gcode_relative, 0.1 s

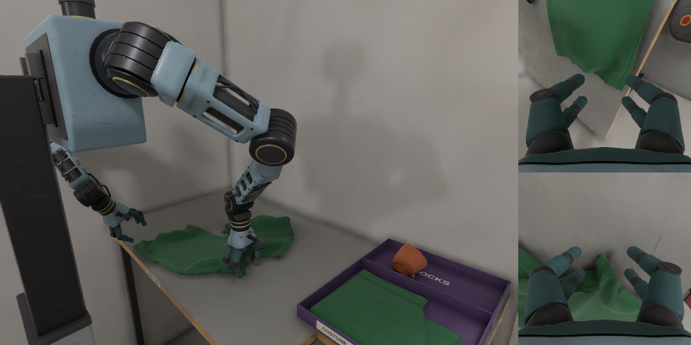R 362 -119 44, 3 0 -100, -99 -10 -3, 61, tips 19 -39 131, 19 38 131, -19 38 131, -19 -38 131. L 189 285 91, 56 12 -82, -80 -17 -57, 54, tips 18 35 131, 19 -35 131, -19 -35 131, -19 34 131. Base. Camera -155 -747 574, 66 70 -27, 72 -69 -3

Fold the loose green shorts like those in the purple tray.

T1 G91 G1 X0.8 Y1.2 Z-7.0 A0.0 B0.5 C0.0 S61.6
T2 G91 G1 X0.0 Y0.0 Z0.0 A0.0 B0.0 C0.0 S53.8
